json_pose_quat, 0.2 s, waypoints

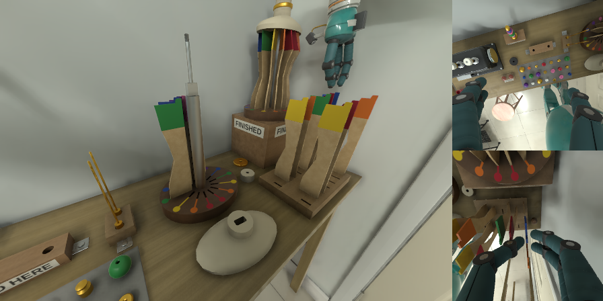R 524 -450 1037, -12 -10 -99, 30 -95 6, 9, tips 0 -14 146, 12 13 146, -12 13 146. L 340 322 1127, 1 0 -100, 0 -100 0, 126, tips 0 75 145, 12 -74 147, -12 -74 147. Base. Head -19 27. Camera 194 -30 1054, 84 -29 -45, -32 -95 0
{"right": {"position": [0.524, -0.450, 1.037], "rotation": [0.041, 0.985, 0.151, -0.067], "gripper": 0.009, "thumb": [0.000, -0.014, 0.146], "index": [0.012, 0.013, 0.146], "middle": [-0.012, 0.013, 0.146]}, "left": {"position": [0.340, 0.322, 1.127], "rotation": [0.002, 1.000, 0.001, 0.005], "gripper": 0.126, "thumb": [0.000, 0.075, 0.145], "index": [0.012, -0.074, 0.147], "middle": [-0.012, -0.074, 0.147]}, "base": [0.000, 0.000, 0.000], "head": [-0.330, 0.471]}

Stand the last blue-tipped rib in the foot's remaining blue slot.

{"right": {"position": [0.523, -0.450, 1.037], "rotation": [0.041, 0.986, 0.150, -0.066], "index": [0.012, 0.012, 0.146], "middle": [-0.012, 0.012, 0.146]}, "head": [-0.329, 0.469]}
